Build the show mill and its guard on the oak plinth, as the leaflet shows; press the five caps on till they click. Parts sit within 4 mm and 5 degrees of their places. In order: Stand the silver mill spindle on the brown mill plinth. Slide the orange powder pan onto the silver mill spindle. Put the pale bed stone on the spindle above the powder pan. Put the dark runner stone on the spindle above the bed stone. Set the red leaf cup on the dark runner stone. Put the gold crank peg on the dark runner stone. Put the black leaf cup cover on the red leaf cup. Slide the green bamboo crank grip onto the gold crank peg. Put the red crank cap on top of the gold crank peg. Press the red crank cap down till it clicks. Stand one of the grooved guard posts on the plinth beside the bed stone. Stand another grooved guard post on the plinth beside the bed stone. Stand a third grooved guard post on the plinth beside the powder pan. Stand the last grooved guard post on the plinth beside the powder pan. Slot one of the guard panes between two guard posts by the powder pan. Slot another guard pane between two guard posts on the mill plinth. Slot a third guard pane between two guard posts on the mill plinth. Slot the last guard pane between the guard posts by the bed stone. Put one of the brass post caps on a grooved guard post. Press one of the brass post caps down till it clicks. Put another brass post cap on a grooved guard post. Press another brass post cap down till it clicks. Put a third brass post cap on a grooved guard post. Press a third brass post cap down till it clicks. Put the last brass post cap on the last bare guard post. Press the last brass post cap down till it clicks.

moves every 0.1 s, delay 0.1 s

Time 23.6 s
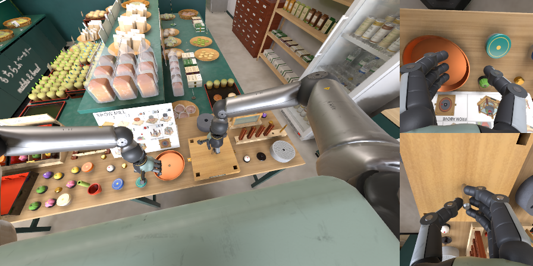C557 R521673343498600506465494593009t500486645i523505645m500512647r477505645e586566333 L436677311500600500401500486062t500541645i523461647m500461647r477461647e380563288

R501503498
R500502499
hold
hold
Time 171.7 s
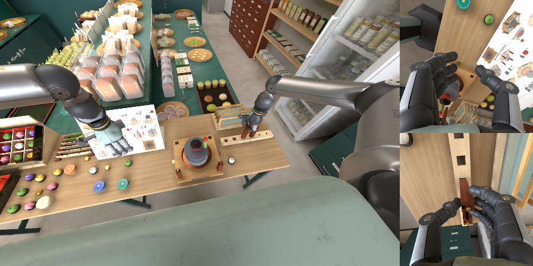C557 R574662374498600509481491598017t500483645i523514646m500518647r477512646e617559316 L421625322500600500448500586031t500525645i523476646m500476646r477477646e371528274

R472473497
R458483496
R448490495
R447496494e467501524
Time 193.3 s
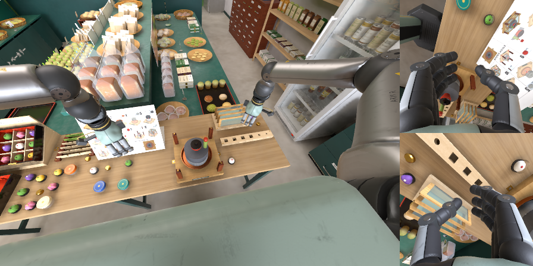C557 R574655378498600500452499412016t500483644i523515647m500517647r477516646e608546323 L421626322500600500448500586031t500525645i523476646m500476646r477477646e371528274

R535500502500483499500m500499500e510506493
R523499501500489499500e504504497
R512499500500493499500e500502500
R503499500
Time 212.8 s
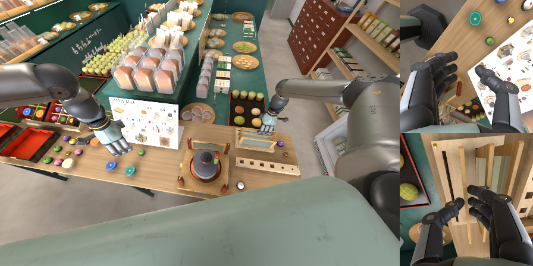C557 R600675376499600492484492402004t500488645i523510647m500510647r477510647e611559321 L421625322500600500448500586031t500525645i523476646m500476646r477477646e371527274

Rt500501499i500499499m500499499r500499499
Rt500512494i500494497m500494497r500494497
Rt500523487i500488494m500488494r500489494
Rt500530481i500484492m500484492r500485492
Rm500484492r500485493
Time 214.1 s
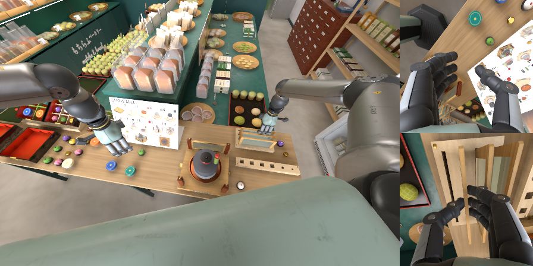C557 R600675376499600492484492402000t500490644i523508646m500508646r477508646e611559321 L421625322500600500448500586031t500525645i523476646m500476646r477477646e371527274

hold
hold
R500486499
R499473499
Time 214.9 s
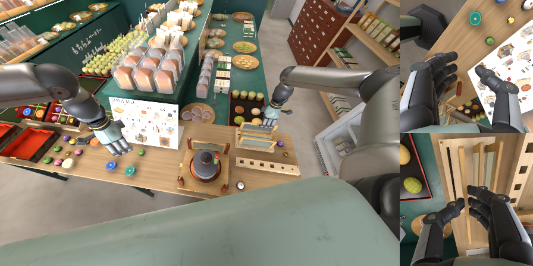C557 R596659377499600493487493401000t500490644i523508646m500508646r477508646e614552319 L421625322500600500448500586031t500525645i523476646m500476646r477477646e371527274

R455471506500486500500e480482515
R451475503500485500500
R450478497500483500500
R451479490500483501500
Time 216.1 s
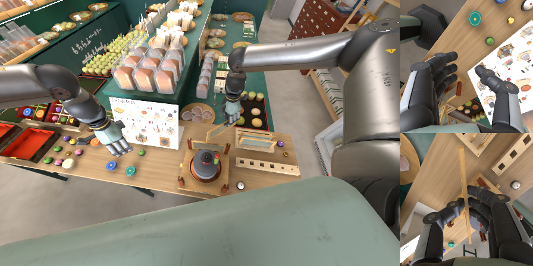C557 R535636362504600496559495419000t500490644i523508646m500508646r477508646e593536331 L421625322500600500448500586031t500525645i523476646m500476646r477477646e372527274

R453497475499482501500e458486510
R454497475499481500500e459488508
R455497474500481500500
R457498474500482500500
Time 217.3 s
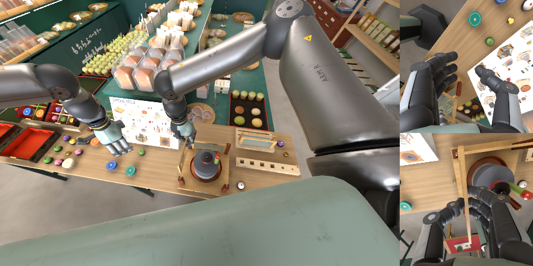C557 R484635333508600499598492481000t500490644i523508646m500508646r477508646e546530336 L421625322500600500448500586031t500525645i523476646m500476646r477477646e372527274

R497499496500498500500
R500499498
hold
hold
hold
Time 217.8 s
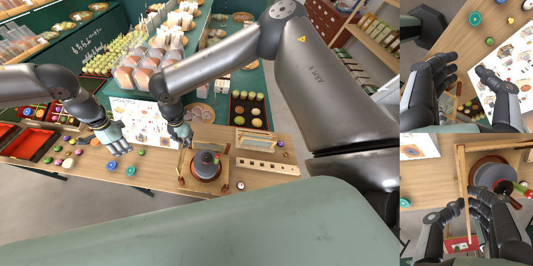C557 R482636332508600499598492484000t500490644i523508646m500508646r477508646e542531335 L421625322500600500448500586031t500525645i523476646m500476646r477477646e372527274

hold
R503499499
hold
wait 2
R501505498497500499500
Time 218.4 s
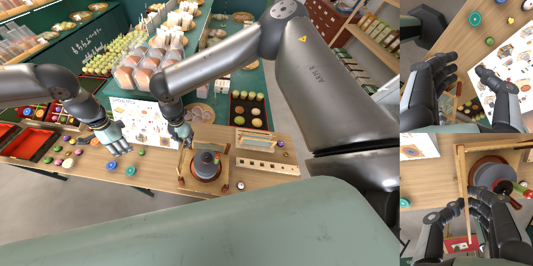C557 R483636332508600499598492483000t500490644i523508646m500508646r477508646e543531335 L421625322500600500448500586031t500525645i523476646m500476646r477477646e372527274

R500509498495500498500
R500510498496500499500
R501508498498500500500
R502504498
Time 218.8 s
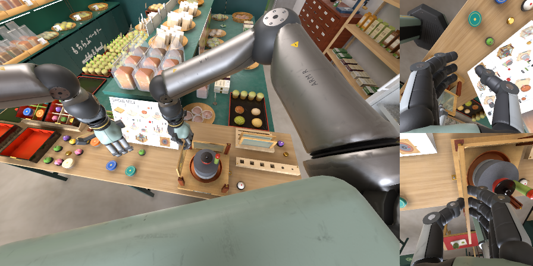C557 R482639331510599494598490484000t500490644i523508646m500508646r477508646e541533336 L421625322500600500448500586031t500525645i523476646m500476646r477477646e372527274

R502500499500500500500
hold
hold
hold
R501500499
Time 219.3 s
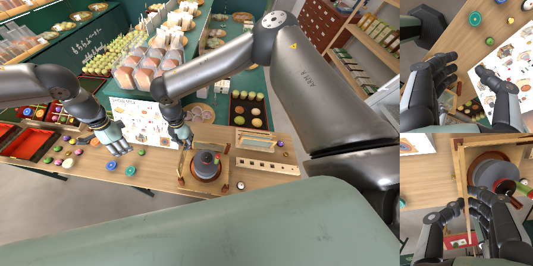C557 R483640332510599494598489484000t500490644i523508646m500508646r477508646e541534336 L421625322500600500448500586031t500525645i523476646m500476646r477477646e372527274

R501501499
R501503499
R501504499499500500500e495500499
R501503500e495500499
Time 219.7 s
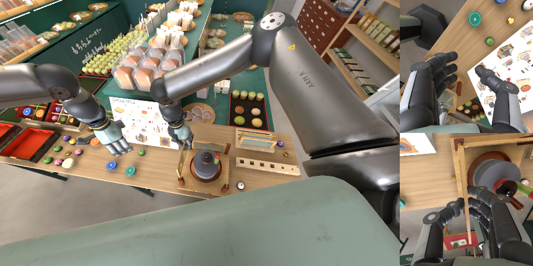C557 R482641332510599493598489484000t500490644i523508646m500508646r477508646e541535336 L421625322500600500448500586031t500525645i523476646m500476646r477477646e372527274

R502501501
R504500500t500527484m500483492r500484493
R506500499
R507500499
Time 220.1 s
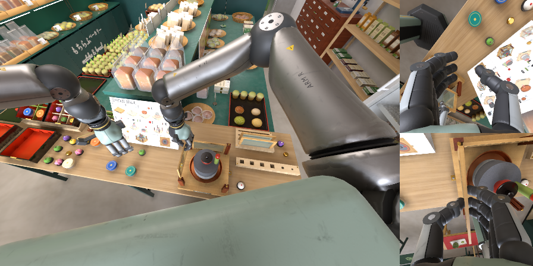C557 R483643332510599493598489484000t500490644i523508646m500508646r477508646e541535336 L421626322500600500448500586031t500525645i523476646m500476646r477477646e372527274

R505499501
R502499503500499500500
R500499504
R499500502501499500500
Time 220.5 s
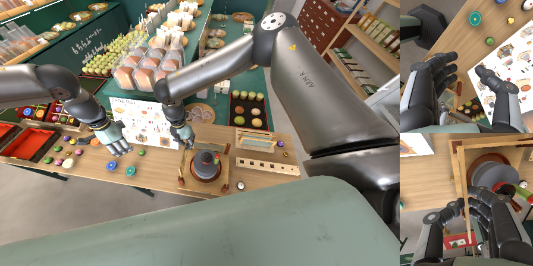C557 R484643333510599493598489485000t500490644i523508646m500508646r477508646e542535336 L421625322500600500448500586031t500525645i523476646m500476646r477477646e372527274

R500501499502499500500
R500503497503500500500
R499503496503502500500
R499503496502503500500
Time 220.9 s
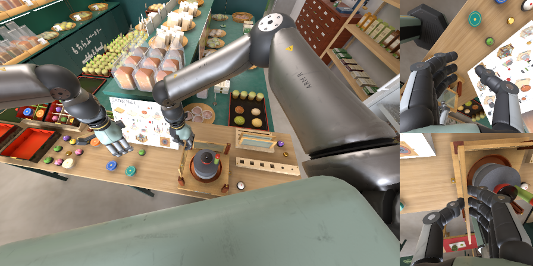C557 R483644333510599496598489485000t500490644i523508646m500508646r477508646e540535336 L421625322500600500448500586031t500525645i523476646m500476646r477477646e372527274

R499504497501502500500
R500504497
R501504498
R502504498501499500500
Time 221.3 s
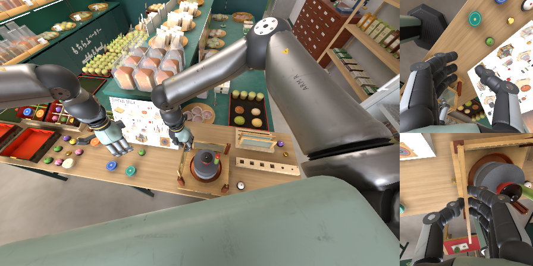C557 R483646332510599497598489482000t500490644i523508646m500508646r477508646e539537336 L421626322500600500448500586031t500525645i523476646m500476646r477477646e372527274

R502504497
R502504497500499500500
R502502498
hold
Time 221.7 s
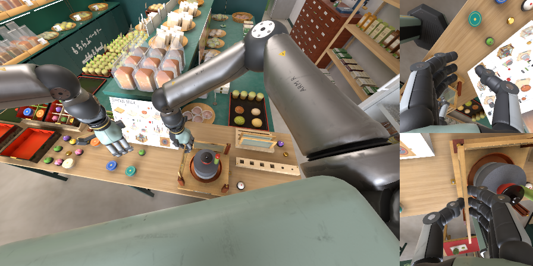C557 R483648332511599498598489484000t500490644i523508646m500508646r477508646e538538336 L421625322500600500448500586031t500525645i523476646m500476646r477477646e372527274

hold
R501505499
R501512499
R501518498499500500500
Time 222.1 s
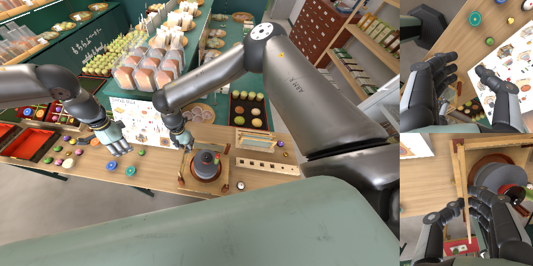C557 R483650332511599498598489484000t500490644i523508646m500508646r477508646e538539336 L421625322500600500448500586031t500525645i523476646m500476646r477477646e372527274

R501521499
R502523499500500500500
R502523500
R501522499
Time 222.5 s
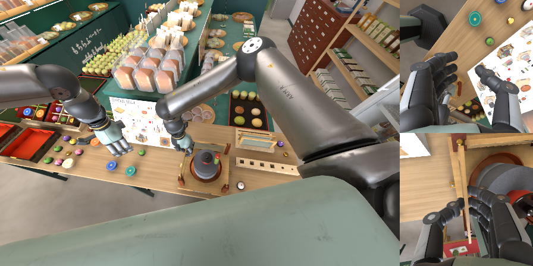C557 R483660331511599497598488484000t500490644i523508646m500508646r477508646e536545336 L421626322500600500448500586031t500525645i523476646m500476646r477477646e372527274

R501520498
R501514499
R502509499
Rt500526484i500485493m500483491r500483491
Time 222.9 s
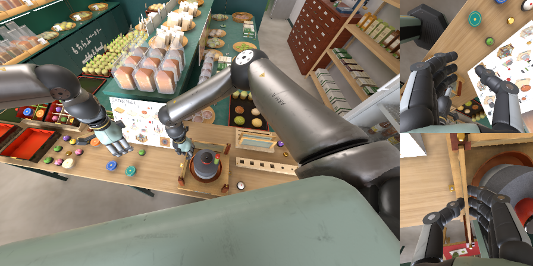C557 R483668331511599497598488484000t500490644i523508646m500508646r477508646e534552336 L421626322500600500448500586031t500525645i523476646m500476646r477477646e372527274

R501500499
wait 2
Rt500520489i500489495m500487494r500488494
Rt500507497i500496498m500495498r500496498
Rt500499500i500501500m500501500r500501500
hold
Rt500499500i500501500m500501500
Rr500501500
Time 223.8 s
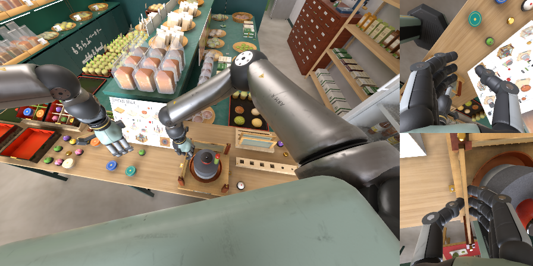C557 R483669332511599497598489484004t500488644i523510646m500510647r477509647e534552336 L421626322500600500448500586031t500525645i523476646m500476646r477477646e372527274

Rt500497500i500503500m500503500r500503500
Rt500494500i500506500m500507500r500507500
Rt500493500r500506500
Rt500496500m500504500r500504500
R502497499
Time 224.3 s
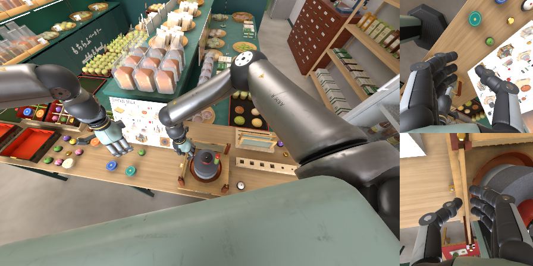C557 R483669331511599497598489484015t500483645i523515646m500515647r477515646e534552336 L421625322500600500448500586031t500525645i523476646m500476646r477477646e372527274

R502486499
R503475501500501500500
R511471505501504500500
R521473510501508500500
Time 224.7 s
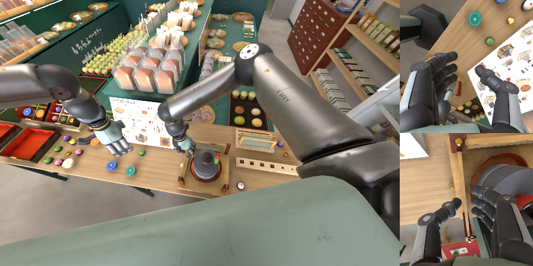C557 R484662332511599497598489482016t500482645i523516646m500516647r477516647e536549336 L421626322500600500448500586031t500525645i523476646m500476646r477477646e372527274

R532479517501513501500
R541487521501517501500
R547493522501519501500e545493503
R548497521501519501500
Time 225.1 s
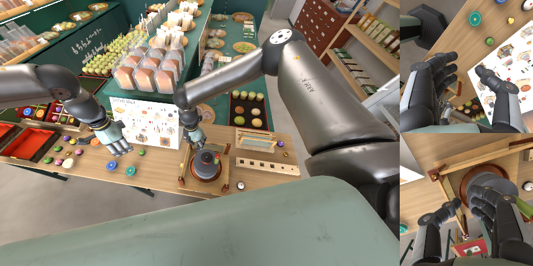C557 R498654340509600497592490462016t500482645i523516646m500516647r477516647e551543339 L421625322500600500448500586031t500525645i523476646m500476646r477477646e372527274

R548499518501519501500
R548499515501518500500
R550501513501518500500
R551503512501519500500
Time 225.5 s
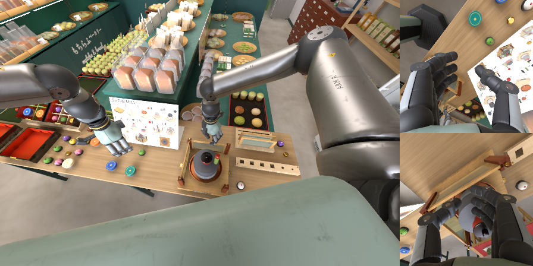C557 R519653348507600496578492437016t500482645i523516646m500516647r477516647e572541338 L421625322500600500448500586031t500525645i523476646m500476646r477477646e372527274

R551504511500519501500
R551504511500518501500e538502487
R550506511501518500500
R549507512501519500500e535511484
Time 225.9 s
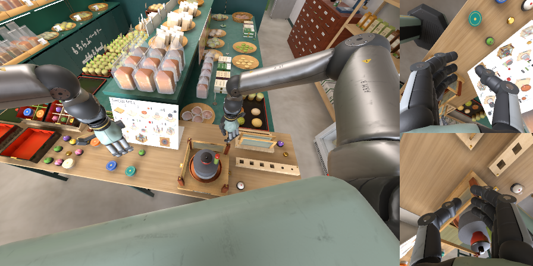C557 R541656353505600494557493418016t500482645i523516646m500516647r477516647e591543332 L421626322500600500448500586031t500525645i523476646m500476646r477477646e371528274

R549508511500518500500e536516482
R550507511500518500500
R550508510500519500500
R549509510500519500500
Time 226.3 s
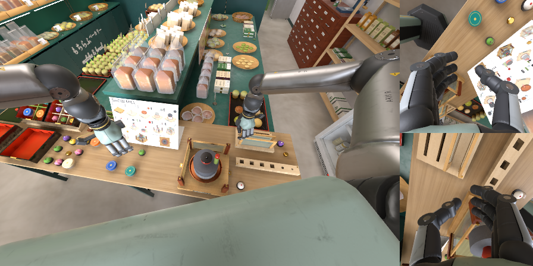C557 R562659359502600494532493405016t500482645i523516646m500516647r477516647e607547324 L421625322500600500448500586031t500525645i523476646m500476646r477477646e371527274

R548509509500518500500
R547509509500518500500
R543508509500517500500
R538507508500514500500
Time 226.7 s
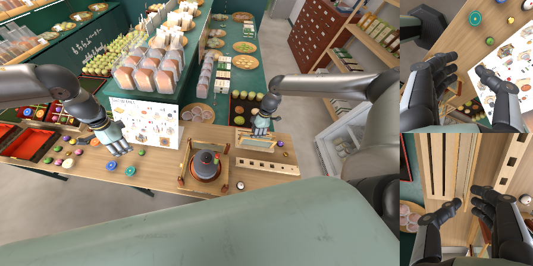C557 R583664363500600493504493400016t500482645i523516646m500516647r477516647e616551317 L421625322500600500448500586031t500525645i523476646m500476646r477477646e371527274

R531506506500512499500
R525504504500510499500
R518503502500507500500
R512501501500504500500
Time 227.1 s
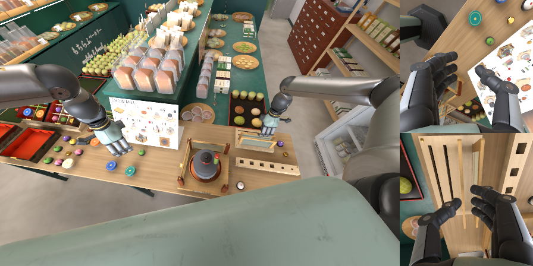C557 R597667366499600492487492401016t500482645i523516646m500516647r477516647e619553314 L421625322500600500448500586031t500525645i523476646m500476646r477477646e371527274

R506500500
hold
R499499499
hold
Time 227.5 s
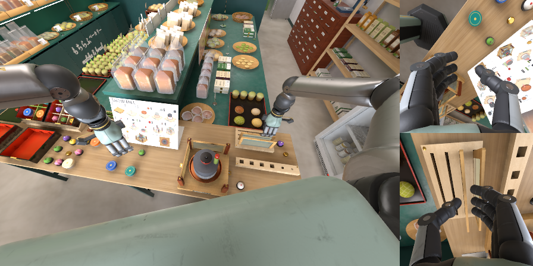C557 R599667367499600492485492402016t500482645i523516646m500516647r477516647e620554314 L421625322500600500448500586031t500525645i523476646m500476646r477477646e371527274

hold
R499499499500501500500
R499504499
R500513498
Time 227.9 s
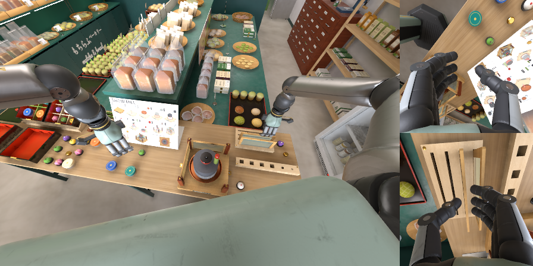C557 R599667367499600492484492402016t500482645i523516646m500516647r477516647e620554314 L421625322500600500448500586031t500525645i523476646m500476646r477477646e371527274

R500519498t500503500i500497500m500496500r500497500
R499518499t500504500i500495500m500495500r500495500
R499513499m500495500
Rt500504500i500495500m500495500r500495500
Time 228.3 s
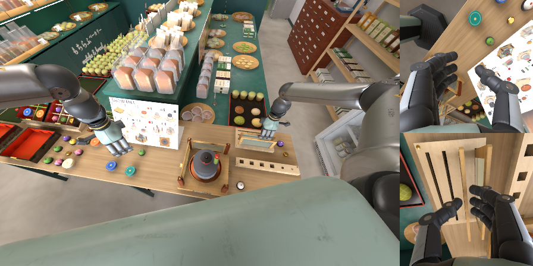C557 R599675367499600492484492402010t500484645i523513647m500513647r477513647e618557315 L421625322500600500448500586031t500525645i523476646m500476646r477477646e371527274

R500500499t500504500i500495500m500495500r500495500
Rt500504500i500495500m500495500r500495500
Rt500504500i500495500m500494500r500495500
Rt500504499i500498499m500497499r500498499
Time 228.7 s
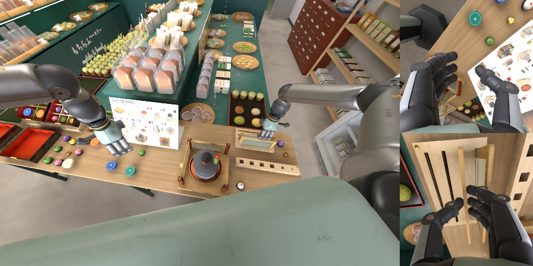C557 R599676367499600492484492402003t500487645i523508647m500508647r477508647e617558316 L421625322500600500448500586031t500525645i523476646m500476646r477477646e371527274

R499499499t500516492i500492496m500492496r500492496
R498499499t500526484i500487493m500487492r500487493
Rt500529482i500485493m500484492r500485493
Ri500485493m500484492r500485493
hold
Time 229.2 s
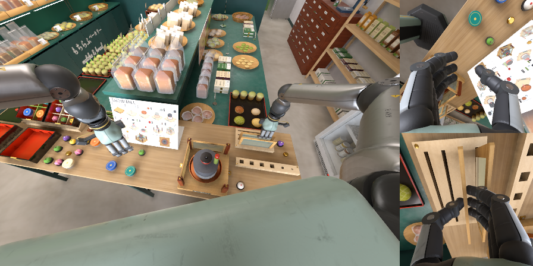C557 R598676367499600492484492402000t500489644i523507646m500507646r477507646e617558316 L421625322500600500448500586031t500525645i523476646m500476646r477477646e371527274

hold
R499486499
R499472499
R496458501501502500500
R492451502500506499500
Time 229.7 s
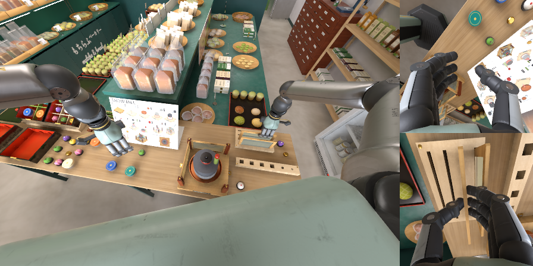C557 R598670367499600492484492402000t500490644i523507646m500507646r477507646e619555314 L421625322500600500448500586031t500525645i523476646m500476646r477477646e371527274

R485450502500512499500
R476455500500518498500
R469463490499522498500
R465471478499524498500e500488499
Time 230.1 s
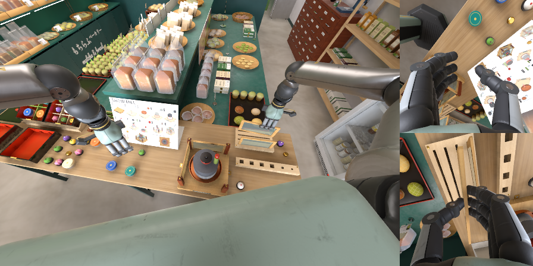C557 R592650368499600493467493406000t500490644i523507646m500507646r477507646e621548312 L421625322500600500448500586031t500525645i523476646m500476646r477477646e371527274

R464479467499525498500e503487496
R462484461500526498500e502492497
R463487460500526498500e500490499
R463488460499527499500e495490503
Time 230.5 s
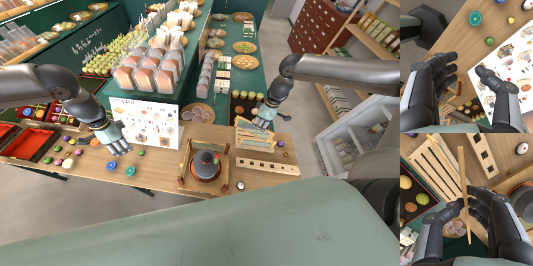C557 R577640356500600493435494424000t500490644i523507646m500507646r477507646e623544310 L421625322500600500448500586031t500525645i523476646m500476646r477477646e371527274

R466490464499525499500e494494505
R470491469499521499500e492493507
R478493476499516499500e492490507
R486495484500511500500e495492504
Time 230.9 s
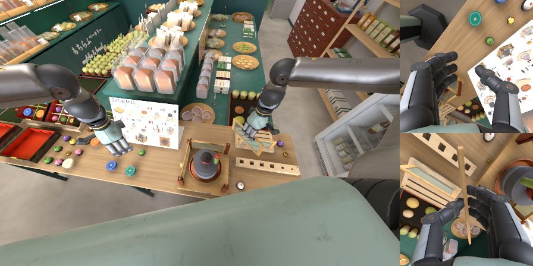C557 R562636341499600493412496452000t500490644i523507646m500507646r477507646e621540311 L421625322500600500448500586031t500525645i523476646m500476646r477477646e371527274

R493497491
hold
R500499499499500500500
hold
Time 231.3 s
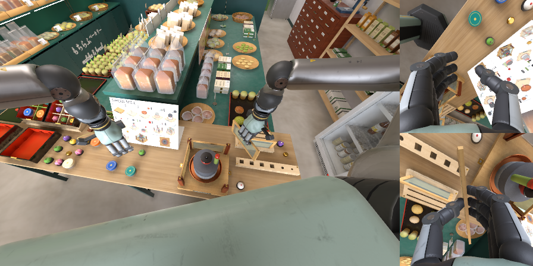C557 R558635336499600493408496461000t500490644i523507646m500507646r477507646e621538312 L421626322500600500448500586031t500525645i523476646m500476646r477477646e371528274

hold
B500500499
B496501489
B490503472
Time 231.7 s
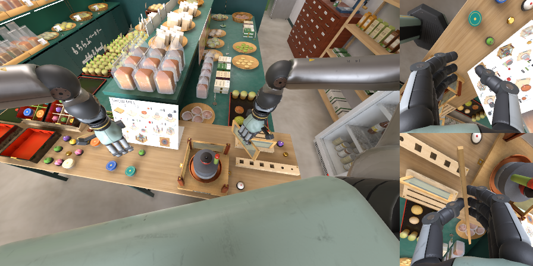C557 R558635336499600492408496461000t500490644i523507646m500507646r477507646e620538312 L421626322500600500448500586031t500525645i523476646m500476646r477477646e371528274

B484504456
B481505449
Rt500527484r500484492 B482504452
B487503465
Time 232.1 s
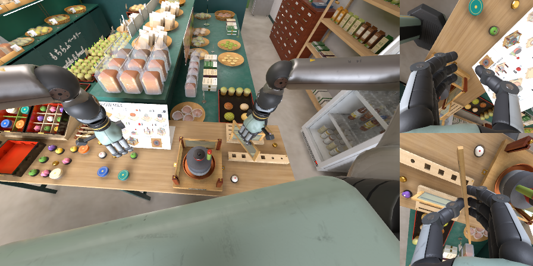C557 R558635336499600492408496461000t500490644i523507646m500507646r477507646e621538311 L421626322500600500448500586031t500525645i523476646m500476646r477477646e371528273

B494501484
hold
hold
hold
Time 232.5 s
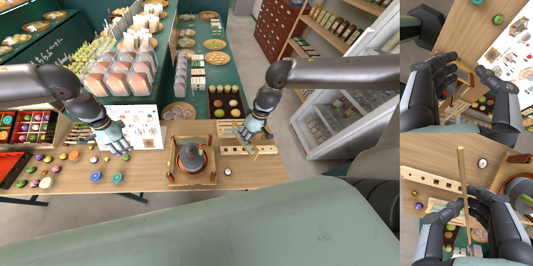C557 R557635338499600492408496461000t500490644i523507646m500507646r477507646e619538314 L420625323500600500448500585031t500525645i523476646m500476646r477477646e371528276

hold
hold
hold
hold
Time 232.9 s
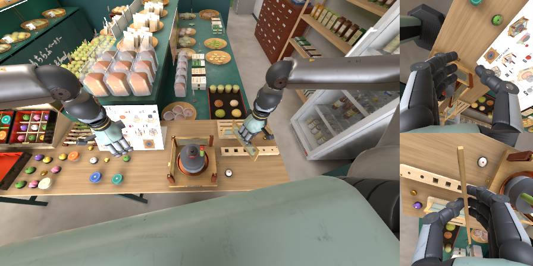C557 R558635336499600492408496461000t500490644i523507646m500507646r477507646e620538312 L421626322500600500448500586031t500525645i523476646m500476646r477477646e371528274

hold
hold
R488499496501503500500
R476499490502507501500
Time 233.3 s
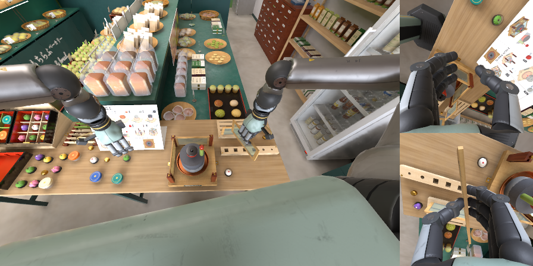C557 R558635337499600492408496461000t500490644i523507646m500507646r477507646e620538312 L421626322500600500448500586031t500525645i523476646m500476646r477477646e371528274

R464499486502510501500
R457499484502512502500
R454500484502512502500e468497524
R456501486502512502500e467497523
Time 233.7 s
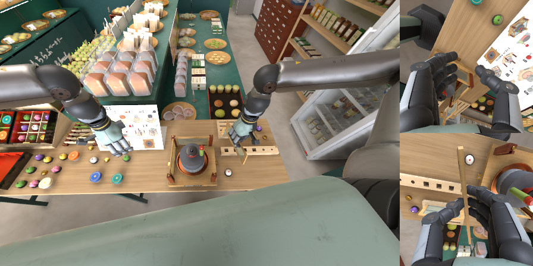C557 R543635332497600495403495474000t500490644i523507646m500507646r477507646e612538319 L421626322500600500448500586031t500525645i523476646m500476646r477477646e371528274

R461500487502511502500e468499520
R467500488502509502500e473500516
R474500491501508502500
R480501492501506502500
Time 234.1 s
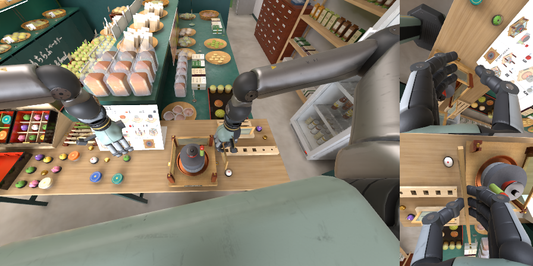C557 R526636326494600498401494490000t500490644i523507646m500507646r477507646e599537328 L421626322500600500448500586031t500525645i523476646m500476646r477477646e372528274

R486501495501504502500
R491501497500503501500
R495500498
hold
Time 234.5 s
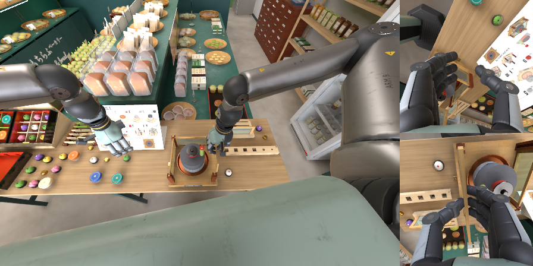C557 R519636325492600499400492497000t500490644i523507646m500507646r477507646e592538331 L421625322500600500448500586031t500525645i523476646m500476646r477477646e372527274

hold
hold
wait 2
R502499499
hold
